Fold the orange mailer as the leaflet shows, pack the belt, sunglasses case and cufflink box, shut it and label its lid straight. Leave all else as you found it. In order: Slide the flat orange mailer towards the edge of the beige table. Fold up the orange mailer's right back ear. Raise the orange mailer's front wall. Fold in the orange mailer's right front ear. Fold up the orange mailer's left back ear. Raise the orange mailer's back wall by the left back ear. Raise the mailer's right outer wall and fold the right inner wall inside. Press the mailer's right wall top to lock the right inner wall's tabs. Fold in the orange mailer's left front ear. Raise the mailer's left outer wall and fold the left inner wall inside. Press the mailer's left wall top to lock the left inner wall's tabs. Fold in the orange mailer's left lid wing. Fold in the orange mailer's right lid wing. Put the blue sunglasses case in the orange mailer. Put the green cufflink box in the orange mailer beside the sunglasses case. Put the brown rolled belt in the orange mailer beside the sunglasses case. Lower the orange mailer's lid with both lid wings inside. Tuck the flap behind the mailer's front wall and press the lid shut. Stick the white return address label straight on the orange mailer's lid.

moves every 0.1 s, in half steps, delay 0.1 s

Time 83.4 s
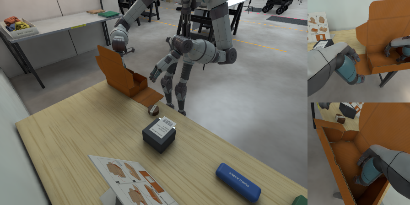C542 R443655481499600500492500400044t521526653i530591654m506590655e430600620 L505633459460588525553500585056t522480653i530402655m505404654e637628515

L546514466529492518500
Ri500511502 L542514466526492517500
L525510476517494510500
L507504489506498503500
L497502496
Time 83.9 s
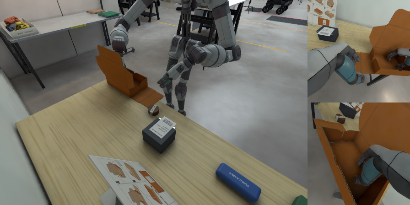C542 R443655481499600501492501400044t521526653i530591655m506590655e430600620 L515634452445573541548487587056t522480653i530404655m505404654e646625519

Ri501511501
L501508496
L523530475
L547554455
L559564446
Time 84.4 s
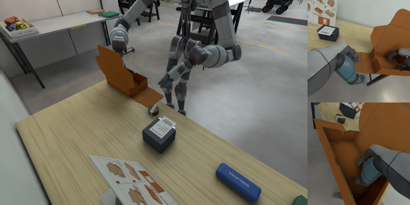C542 R443655481500600500493500400044t521526653i530591655m506590655e430600620 L517636450445573541548487587056t522480653i530404655m505404654e647625519

L558562448
Ri501510501 L534538465
L510516487
hold
hold
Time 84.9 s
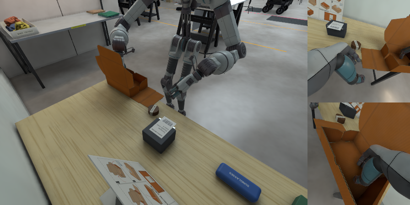C542 R443655481499600501492501400044t521526653i530591654m506590655e430600620 L528648440445572541548487587056t522480653i530404655m505404654e653621519

L494534499502500502500
Ri500510502m500501500 L492566499503500506500
L490580499505500505500
L486574502503500506500
L470552518
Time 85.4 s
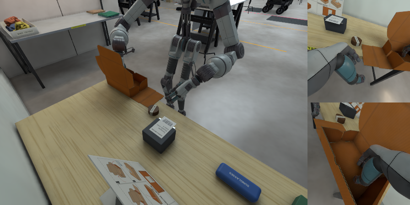C542 R443655481499600501492501400045t521526653i530591655m506591655e430600620 L527658440443570543548487586056t522480653i530404655m505404654e651623521

L454530536496500503500m500499500
L446506546494498503500
L446492546496494503500
L448480545494492503500
Ri501510501 L446476546492490501500m500501500
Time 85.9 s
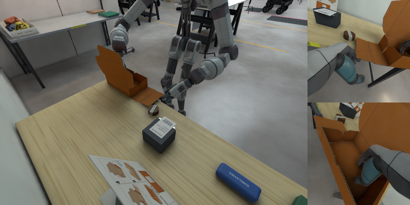C542 R443655481499600501493501400045t521526653i530590655m506591655e430600620 L516664449440569540547490588056t522480653i530404655m505403654e644628529

L446472546488490502500e453526573
L449466539484492502500t500499500i500502500e453524569
L463466525483506494500i500501500e477510511
L479470509486520484500t500492500i500505500m500502500
L489466495487528480500t501484498i500510499m500505499
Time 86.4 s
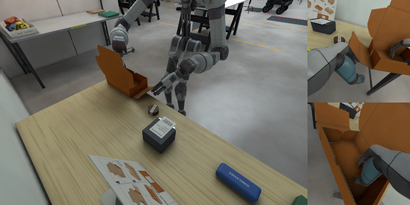C542 R443655481500600500493500400045t521526653i530591655m506591655e430600620 L504656460438573529543501590055t522480653i530405655m505404654e635634542

L489468495489532477500t501482497i500511498m500506499
L485470496487534480500t499505500i500497500m500500501
L483472496488534483500i500492501
L481472496490534485500t499513502i500489502m500497501
L479472495490534487500t500504501m501500500
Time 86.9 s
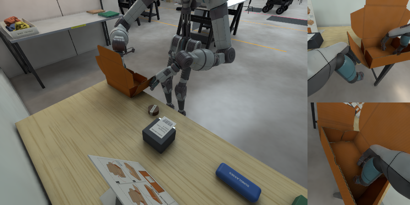C542 R443655481499600501492501400045t521526653i530591654m506591655e430600620 L501648460461586533566502575044t521473652i530409654m505407655e636629518

Ri501509502 L479474493489536489500t500502500i501495500m500499499
L479474493487536492500t500501500m500499500
L479474493487534494500
L479476495485534496500
L479478497484534498500i501500500
